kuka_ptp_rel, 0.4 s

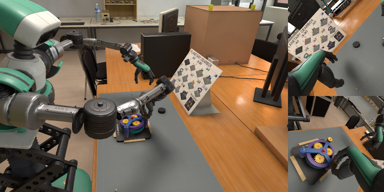R joints 97 20 -86 64 119 -79 -76, 559 1 826, 0 -1 -100, -44 90 -1, 16, tips 14 32 124, 24 63 125, 6 62 124, -10 41 64, -22 39 57. L joints 115 70 -104 102 81 -50 20, 596 297 860, 0 0 -100, -96 28 0, 67, tips 15 -6 124, 24 -88 125, 6 -87 125, -10 -40 66, -21 -39 60. Torso joints 156. Base. Camera 401 -784 1377, 16 86 -49, 98 -17 2

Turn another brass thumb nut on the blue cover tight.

R: PTP_REL {A1 6.30, A2 12.19, A3 -9.84, A4 24.48, A5 -19.78, A6 27.01, A7 55.20}
R: GRIP(0.7)
R: SET_thumb({thumb_x 0.8, thumb_y 7.8, thumb_z -4.7})
R: SET_index({index_x -0.6, index_y -4.5, index_z -2.2})
R: SET_middle({middle_x -0.8, middle_y -3.2, middle_z -1.8})
R: SET_ring({ring_x 0.0, ring_y -0.4, ring_z -2.5})
R: SET_little({little_x 0.2, little_y -0.3, little_z -1.8})
L: PTP_REL {A1 -0.02, A2 -0.06, A3 0.01, A4 -0.17, A5 0.13, A6 0.03, A7 -0.14}
L: GRIP(66.4)
